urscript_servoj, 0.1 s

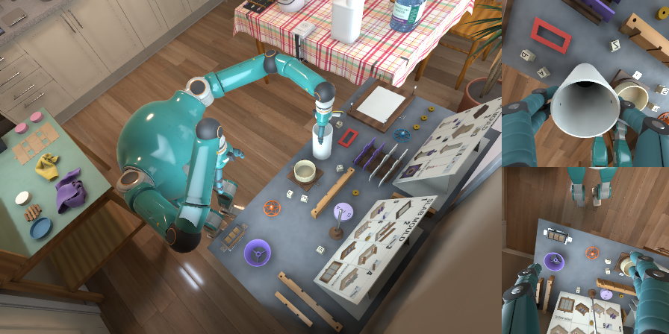R joints 120 48 -45 111 115 -115 9, 367 -61 337, 0 0 -100, 0 100 0, 126, tips 0 -75 146, 12 74 147, -12 74 147. L joints 97 70 -61 82 -88 96 -48, 579 312 160, 0 -1 -100, 13 -99 1, 74, tips 0 47 145, 12 -44 146, -12 -45 146. Torso joints 404. Base. Camera 776 -408 1173, -35 39 -85, 90 40 -18
servoj([2.0867, 0.8330, -0.7924, 1.9356, 2.0074, -2.0127, 0.1508]) # right
rq_move(0) # right
set_thumb([0.000, -0.075, 0.146]) # right
set_index([0.012, 0.074, 0.147]) # right
set_middle([-0.012, 0.074, 0.147]) # right
servoj([1.7013, 1.2229, -1.0588, 1.4230, -1.5401, 1.6812, -0.8432]) # left
rq_move(106) # left
set_thumb([0.000, 0.047, 0.145]) # left
set_index([0.012, -0.044, 0.146]) # left
set_middle([-0.012, -0.045, 0.146]) # left
set_torso([0.404])
set_base([0.000, 0.000, 0.0000])

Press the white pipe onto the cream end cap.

servoj([2.0864, 0.8338, -0.7919, 1.9370, 2.0080, -2.0124, 0.1515]) # right
servoj([1.7212, 1.2251, -1.0528, 1.4174, -1.5320, 1.7044, -0.8443]) # left
rq_move(135) # left
set_thumb([0.000, 0.010, 0.137]) # left
set_index([0.012, -0.013, 0.141]) # left
set_middle([-0.012, -0.013, 0.140]) # left
set_base([0.000, 0.000, 0.0001])
